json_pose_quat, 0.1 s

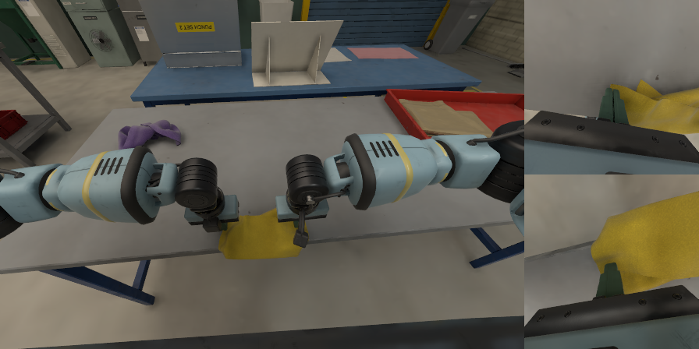R 439 -113 16, 10 -9 -99, -1 100 -9, 0. L 442 90 15, 10 -5 -99, 1 -100 5, 0. Base. Head -3 48. Camera 202 -4 483, 67 -3 -74, -5 -100 0
{"right": {"position": [0.439, -0.113, 0.016], "rotation": [0.051, -0.009, 0.998, -0.044], "gripper": 0.000}, "left": {"position": [0.442, 0.090, 0.015], "rotation": [0.026, 0.998, 0.008, 0.052], "gripper": 0.000}, "base": [0.000, 0.000, 0.000], "head": [-0.052, 0.840]}

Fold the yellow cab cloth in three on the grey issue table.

{"right": {"position": [0.438, -0.121, 0.016], "rotation": [0.048, -0.008, 0.999, -0.017], "gripper": 0.003}, "left": {"position": [0.442, 0.090, 0.014], "gripper": 0.005}}
